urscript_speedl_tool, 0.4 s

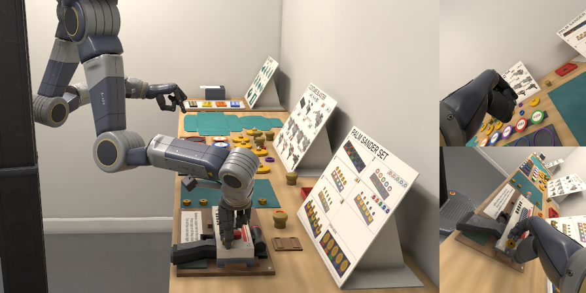R 24 551 1171, 0 100 0, -5 0 100, 20, tips 16 29 124, 24 64 125, 6 64 124, -10 41 65, -21 39 59. L -121 395 1848, 64 76 3, -76 64 -3, 0, tips 21 -44 80, 17 -48 125, 6 -44 74, -10 -40 66, -22 -39 59. Base. Camera 614, 0 27 96, 100 -1 0

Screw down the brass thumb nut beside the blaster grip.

speedl(in_tool([0.001, 0.001, 0.000, 0.00, 0.01, 2.19]), a=5) # right
rq_move(250) # right
set_thumb([0.003, 0.025, -0.009]) # right
set_index([-0.001, -0.012, -0.004]) # right
set_middle([0.000, -0.013, -0.005]) # right
set_ring([0.000, 0.000, -0.007]) # right
set_little([0.002, 0.003, -0.008]) # right
speedl(in_tool([0.000, 0.002, -0.003, 0.00, 0.00, 0.00]), a=5) # left
rq_move(255) # left
set_thumb([0.000, 0.000, 0.000]) # left
set_index([0.000, 0.000, 0.000]) # left
set_middle([0.000, 0.000, 0.000]) # left
set_ring([0.000, 0.000, 0.000]) # left
set_little([0.000, 0.000, 0.000]) # left
set_base([0.000, 0.000, 0.000])
